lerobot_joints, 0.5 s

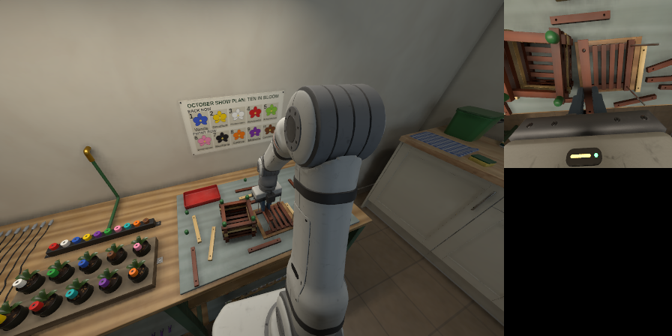R joints 4 13 128 0 39 -13, 449 -28 148, 0 0 -100, 15 -99 0, 15. Torso joints 502. Camera 8 131 726, 77 -17 -62, -22 -98 0
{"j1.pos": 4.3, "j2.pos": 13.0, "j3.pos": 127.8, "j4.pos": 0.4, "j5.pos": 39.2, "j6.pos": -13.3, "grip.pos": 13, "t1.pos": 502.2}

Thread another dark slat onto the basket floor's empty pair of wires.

{"j1.pos": 6.3, "j2.pos": 22.0, "j3.pos": 129.7, "j4.pos": 6.8, "j5.pos": 29.5, "j6.pos": -20.7, "grip.pos": 0, "t1.pos": 502.2}
